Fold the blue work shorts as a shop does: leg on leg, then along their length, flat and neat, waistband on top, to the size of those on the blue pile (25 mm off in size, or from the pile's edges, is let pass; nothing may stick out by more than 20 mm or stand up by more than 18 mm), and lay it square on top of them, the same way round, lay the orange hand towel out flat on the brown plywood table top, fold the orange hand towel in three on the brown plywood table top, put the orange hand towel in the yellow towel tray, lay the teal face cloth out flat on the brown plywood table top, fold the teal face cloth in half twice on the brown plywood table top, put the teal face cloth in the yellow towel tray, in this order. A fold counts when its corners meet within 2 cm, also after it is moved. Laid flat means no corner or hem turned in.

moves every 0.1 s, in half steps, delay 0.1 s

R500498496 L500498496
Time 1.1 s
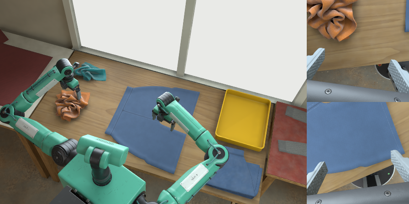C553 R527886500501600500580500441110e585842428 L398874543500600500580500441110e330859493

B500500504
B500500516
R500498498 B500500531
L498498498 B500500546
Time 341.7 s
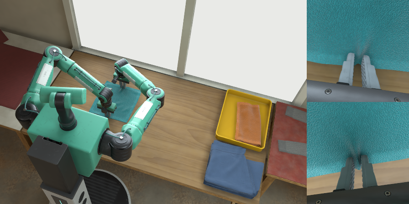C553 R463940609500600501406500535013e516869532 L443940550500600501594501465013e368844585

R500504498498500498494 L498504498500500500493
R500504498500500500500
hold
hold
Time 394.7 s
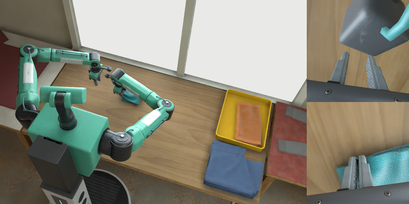C553 R462933591504599512534488593005e530880521 L425921602500600500467500406031e338842584

R540450499490496508500 L537502481
R552454497492496510500 L543502477500496500500
R558462494494494510495 L549502475500496500500
R560470494494494510500 L551504473500496500500e552502505
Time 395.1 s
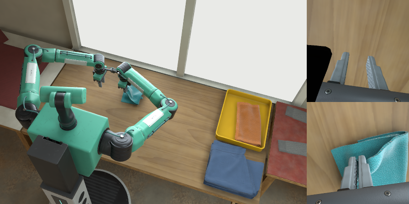C553 R471923591497600505532496595004e536876517 L433922598500600500469500405031e346843585

R560480496498494510500 L553504472500496498500
R558488496502494510500 L555504472498494496500
R556494496504496508500 L557506470498494496500
R554494498502496508500 L559506470498496496500
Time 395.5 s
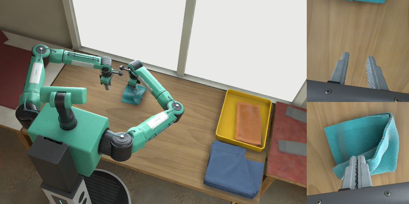C553 R484920591490599505528499596002e544875510 L445923593501600499472499404031e356844585

R548496499502496508500 L551506475500496496500
R538498497502496506500 L541506477500496496500e538504497
R524498497502498504500e512500486 L528502485500498496500e526502499
R516498498 L516500492
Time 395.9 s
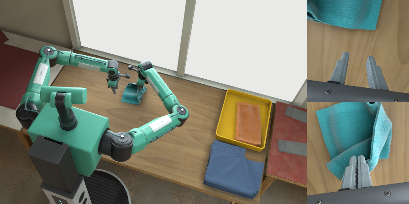C553 R494920591485599506526498597002e548876506 L455925588504600499475500403031e364846585

L506498496
R498502498500498500500
hold
hold
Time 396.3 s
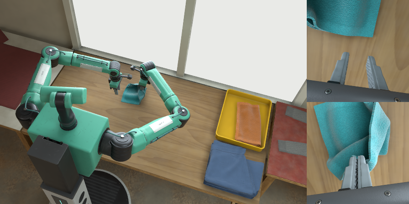C553 R495920591484598506525498597002e548875505 L457925587505600498475500403031e365846585

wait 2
L496498498
R498498496
hold
R498498498
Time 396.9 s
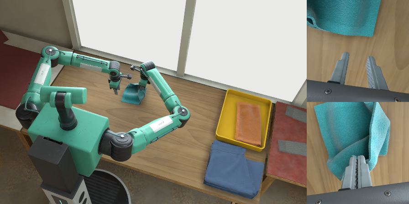C553 R495919590484598506525498597002e549875505 L457925587505600498475500403031e364846585

hold
hold
L502500496
L506504494
L512508490502500500500
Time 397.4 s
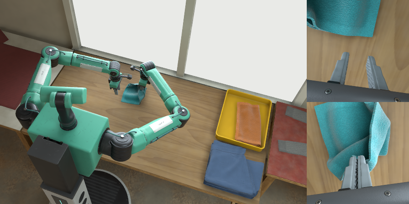C553 R495919591484598506525498597002e548875505 L457926587505600498475500403031e365846585

L520514485504500502497
L525522481504502504500
L525528479504502504500
L522532483504500502500
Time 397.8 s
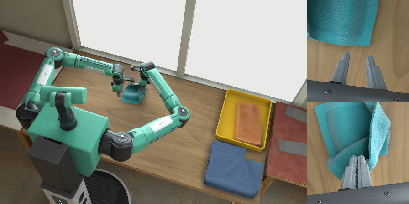C553 R495919591484598506525498597002e548875505 L463930584502600501474501403028e372848584

L518534487504500502500
L512532494
L506528496e520512495
L500520498e510508498
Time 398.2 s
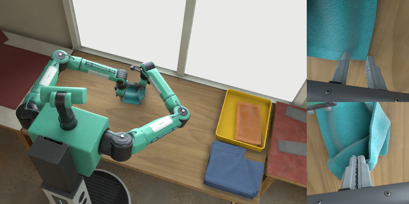C553 R495919591484598506525498597002e548875505 L466937582501600502474503403028e377852583

L500510498
hold
hold
hold
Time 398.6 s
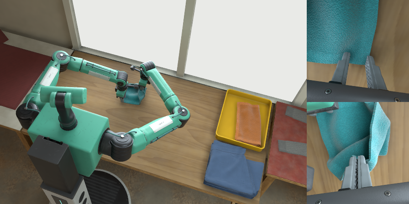C553 R495919591484598506525498597002e548875505 L466939582501600503474503403028e378852583

L498500498
hold
hold
L498502500
L498504500
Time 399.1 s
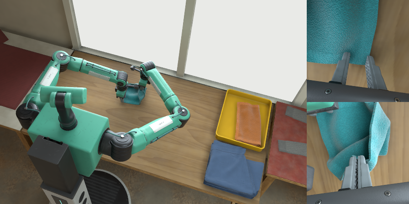C553 R495919591484598506525498597002e548875505 L466939582501600503474503403028e378853583

L498506498
L498506498
hold
hold
hold
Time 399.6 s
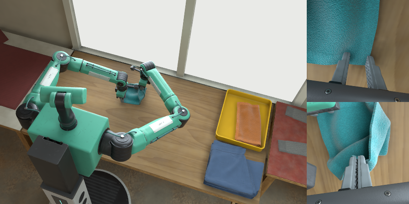C553 R495919591484598506525498597002e548875505 L466940582501600503474503403028e378853583

hold
L498504498
hold
L498504498500500500495
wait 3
L498504498500500500495
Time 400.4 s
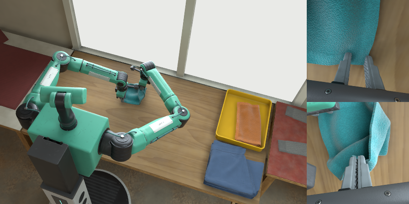C553 R495919591484598506525498597002e548875505 L466940582502600503474503403023e378853583

hold
hold
hold
L496506498500502500495
hold
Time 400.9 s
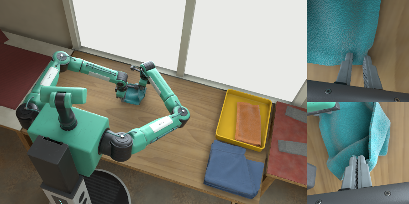C553 R495919591484598506525498597002e548875505 L466940582502600503474504404014e378853583

L496504498
hold
L498504498498500502493
L498504496500498502493
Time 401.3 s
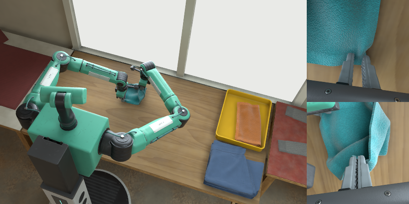C553 R495919591484598506525498597002e548875505 L466940582501600503473503404009e378853583

L498504496500498500495
L498506498500500500495
L496504498
hold
hold
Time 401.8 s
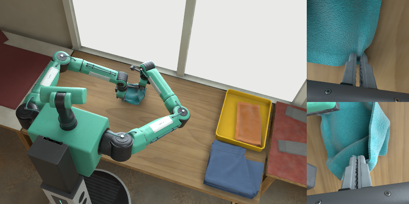C553 R495919591484598506525498597002e548875505 L466940582501600503474504404006e378853583

hold
R500496498500498500500 L496498498
R500492496500494498500 L496488498
R502486494500486496500 L494470500
R504480492502480496500 L492452502
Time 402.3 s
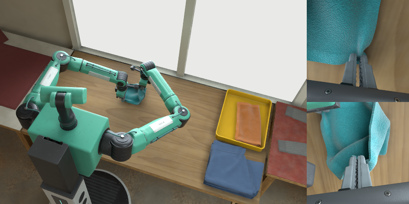C553 R496918590485599505520498598002e549874505 L466938582501600503474503404006e377852583

R506474492502474496500 L490442504
R506470490502468494500 L488440504498502500500
R504470490502464494500 L488444504e484472502
R502472492502462496500 L486452506e488470500
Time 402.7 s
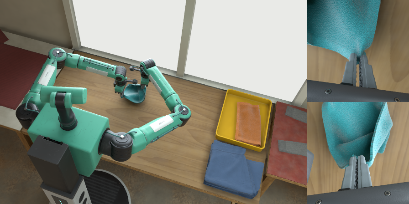C553 R497913588487599504498496600002e550871505 L464926583501600502473503404006e373846584

R500472492502464496500 L486458506500502500500
R500474490502464496500 L486462506498502500500
R500472492504464496500 L488460508
R500474492504464496500 L486466508
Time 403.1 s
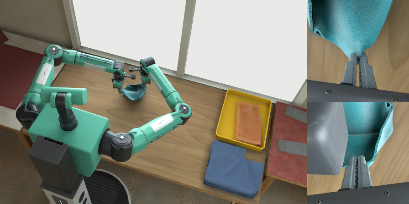C553 R497908587489599503471494596002e550868506 L461918585501600502472502404006e370841584

R500474492502462496500 L488466508500502502500
R500474492502462498500 L486470508498502502500
R500476492502464498500 L486472510
R500476492502464496500 L486472510
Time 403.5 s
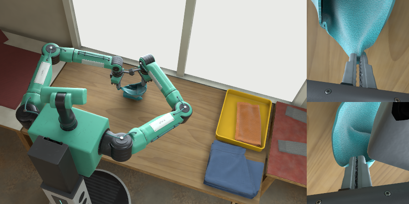C553 R498903586491600502446494584002e551865506 L459911587500600501471501404006e367838584

R498476494502464496500 L488470508500502500500
R498474496504464496500 L488470508
R500474496504464496500 L488472510498502500500e492486500
R500474496502464496500 L488472510
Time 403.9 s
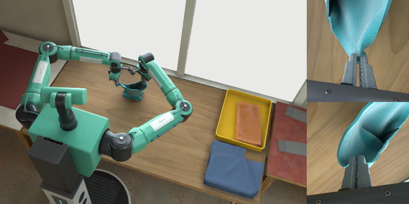C553 R498898585494600502426494567002e551862506 L456905590500600500470500405006e364835584

R500474498502464498500 L488470510
R498476498502464498500 L488470510
R500474500502464498500 L488468512500502500500
R498474500500464498500 L488468510
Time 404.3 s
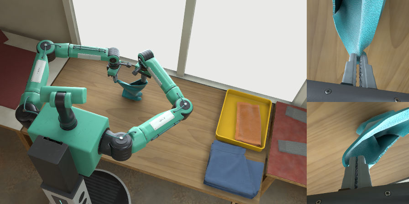C553 R498893585495600501411495545002e550858507 L454899592500600499470500405006e362832584

R498474500500464498500 L488468510
R500472502500464498500 L490468512
R500472502502462498500e498470504 L490468514
R500474502502464498500e498460504 L490470512500502500500e500496500
